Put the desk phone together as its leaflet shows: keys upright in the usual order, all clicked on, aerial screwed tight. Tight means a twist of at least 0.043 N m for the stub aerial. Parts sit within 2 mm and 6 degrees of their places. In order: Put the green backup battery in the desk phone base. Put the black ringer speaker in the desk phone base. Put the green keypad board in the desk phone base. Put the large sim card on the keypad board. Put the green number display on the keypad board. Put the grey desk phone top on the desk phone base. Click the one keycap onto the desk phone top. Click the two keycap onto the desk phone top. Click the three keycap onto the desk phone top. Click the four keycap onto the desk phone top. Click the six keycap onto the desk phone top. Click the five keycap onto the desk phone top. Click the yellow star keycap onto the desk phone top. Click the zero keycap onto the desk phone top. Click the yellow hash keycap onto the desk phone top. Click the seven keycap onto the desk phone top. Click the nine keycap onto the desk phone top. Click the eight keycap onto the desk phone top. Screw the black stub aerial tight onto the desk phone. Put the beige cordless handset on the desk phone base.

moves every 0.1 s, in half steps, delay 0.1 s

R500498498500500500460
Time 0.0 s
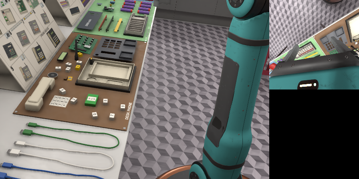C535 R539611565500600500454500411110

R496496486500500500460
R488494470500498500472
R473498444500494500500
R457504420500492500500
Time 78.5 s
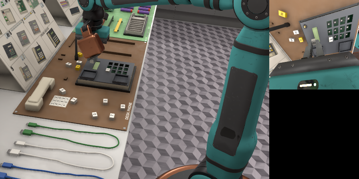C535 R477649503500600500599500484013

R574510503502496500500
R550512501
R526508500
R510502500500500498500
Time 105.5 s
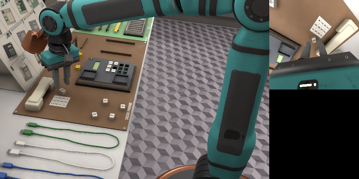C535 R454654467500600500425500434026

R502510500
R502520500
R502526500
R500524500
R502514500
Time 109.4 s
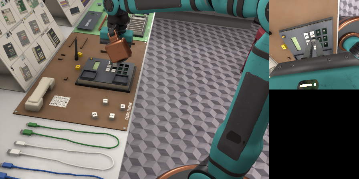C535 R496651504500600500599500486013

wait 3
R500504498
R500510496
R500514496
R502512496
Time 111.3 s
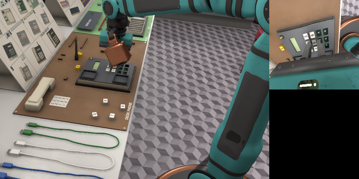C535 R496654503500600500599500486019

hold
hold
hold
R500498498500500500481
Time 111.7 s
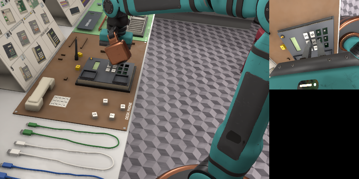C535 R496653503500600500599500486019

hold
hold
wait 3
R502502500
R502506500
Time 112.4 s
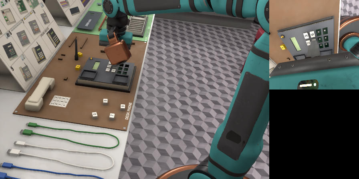C535 R496653503500600500599500486000

R502508498
hold
hold
hold
R500506500
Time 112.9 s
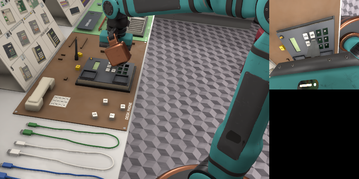C535 R496654503500600500599500486000

R500510500
R502512500
hold
hold
hold
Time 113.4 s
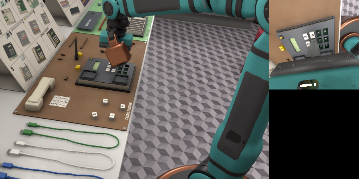C535 R496655503500600500599500486000

R496494500500508500500
R488480500500518500500
R468470502500542500500
R454468503500562500500
R440476505500580500500
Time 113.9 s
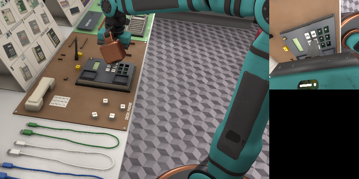C535 R492651504500600500595500469000

R436484507500586500533
R434490507500588502500
R432494507502588502500
R434500507502588502500
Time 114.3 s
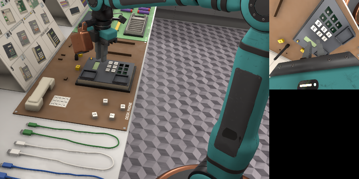C535 R481649505501600500569499428028

R432504507500588502500
R436510507500588502500
R438514505500582502500
R452520503500564500500
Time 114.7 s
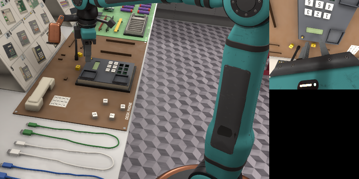C535 R468650506500600500518500402033

R468524502500544500500
R486518500502522502500
R496508500502508502500
R500498498
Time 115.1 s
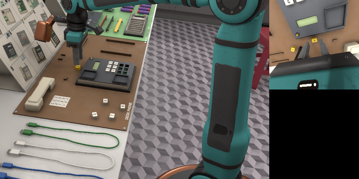C535 R461654507501600500485500401033

hold
hold
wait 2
R502508498
R500520496
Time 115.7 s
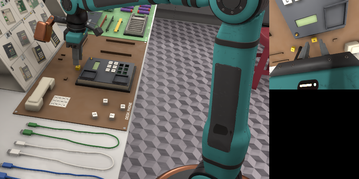C535 R461654507500600500485500401033

R500526496
R500524498500502500500
R500514500
hold
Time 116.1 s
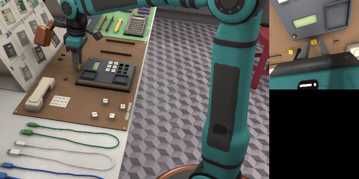C535 R461659507500600500485500401033

hold
R502498498500500500467
hold
hold
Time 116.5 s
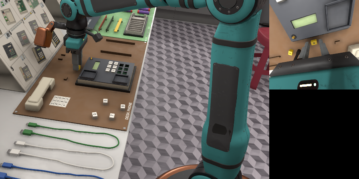C535 R461660507500600500484500401025

hold
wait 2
R502478498
R502460498
R508454498500510500500
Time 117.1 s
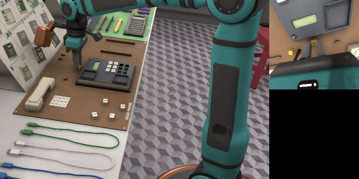C535 R461657506500600500484500401019

R514462496500526500500
R524472492500548500500
R534480490500568500500
R542484488500580500500
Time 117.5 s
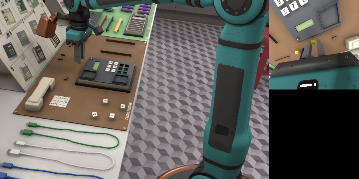C535 R464651506500600500464500407019

R546488487502586500500
R546490487502588500500
R546492487500590500500
R546494487500590500500
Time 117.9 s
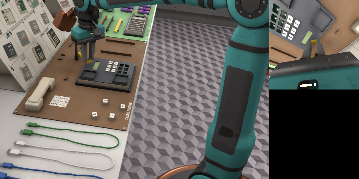C535 R472650504500600500419500441019

R546494485500588500500
R546494485500588498500
R544494488500588498500
R544498488500590498500
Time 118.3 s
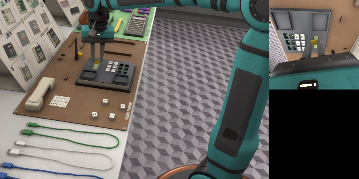C535 R481649501500600500400500503019

R544498486502590500500
R546498485502590500500
R546498485500588500500
R546498487500588500500
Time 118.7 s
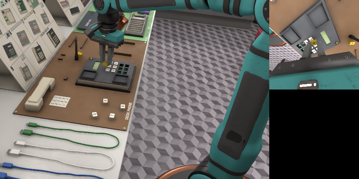C535 R489649499500600501415499553019

R546500487500588498500
R546500487500590498500
R546502487500588500500
R544504488500586500500
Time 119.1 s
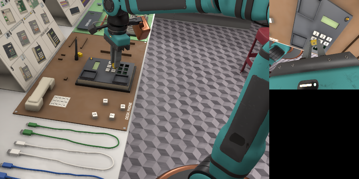C535 R497649497500600501458500591019

R542504488500582500500
R534508490498566500500
R524508492500546500500
R514506496500526500500
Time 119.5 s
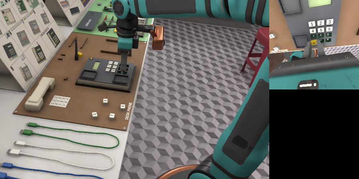C535 R504651495500600500506500600019

hold
hold
hold
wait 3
R502506498
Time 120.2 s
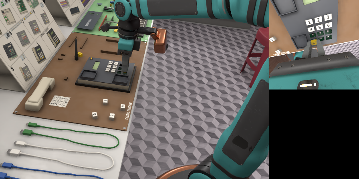C535 R505651495500600500514500599019

R502514498
R502520498
R502518500
hold
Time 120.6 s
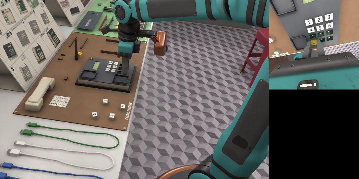C535 R505654495500600500514500599019

R502504498
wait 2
R502506498
R502512498
hold
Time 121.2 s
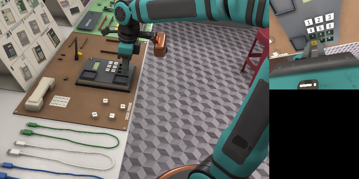C535 R505655495500600501514499599019

hold
R502504498
R502500498498500498510
R502498498498500500507
R502498498500500500500
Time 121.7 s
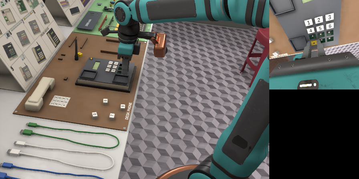C535 R505655495500600500514500599027

hold
hold
hold
R500480498
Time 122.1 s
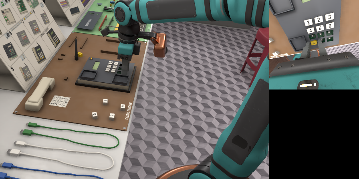C535 R506656495500600500514500599026

R500466498
R498460490500492500500
R494468482500482500500
R486478462500464500500
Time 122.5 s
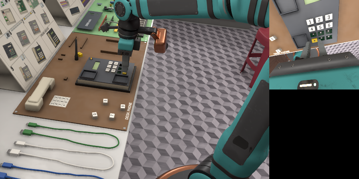C535 R505650494500600500509500600026

R479488444500446500500
R475494428500430500500
R471496420500420500500
R469496416498418500500
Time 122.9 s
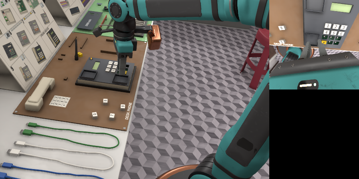C535 R501648484500600501474499597026

R469498416498416500500
R469500416498416500500
R469502414500418502500
R469504414498418502500
